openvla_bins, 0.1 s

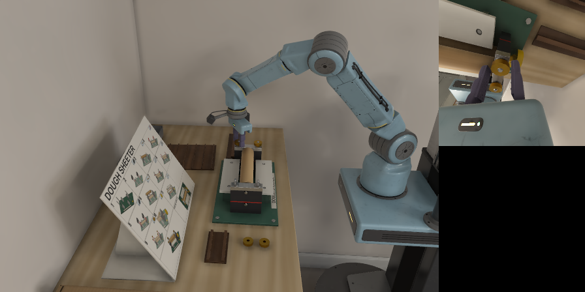R 61 -28 1356, 1 87 50, -40 -45 80, 38. Base. Camera 783, -1 -87 -50

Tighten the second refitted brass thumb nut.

126 129 127 127 88 105 135 128 128 128
